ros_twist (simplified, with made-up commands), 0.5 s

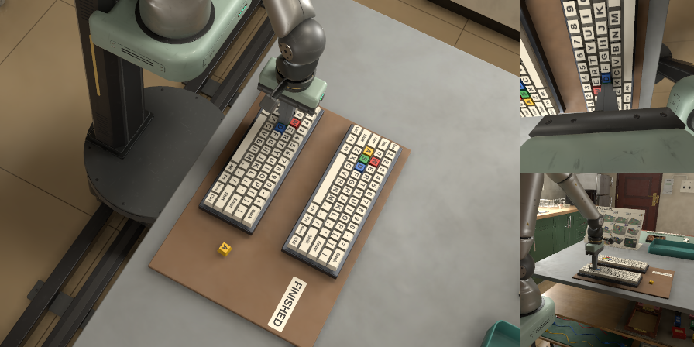R 364 -155 900, 0 0 -100, -100 0 0, 0. Camera 595 -966 2166, -15 47 -87, 88 46 10

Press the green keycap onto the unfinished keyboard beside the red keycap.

twist: {linear: {x: 0.000, y: -0.007, z: 0.022}, angular: {x: -0.01, y: 0.00, z: -0.01}}
gripper: {position: 0.000}
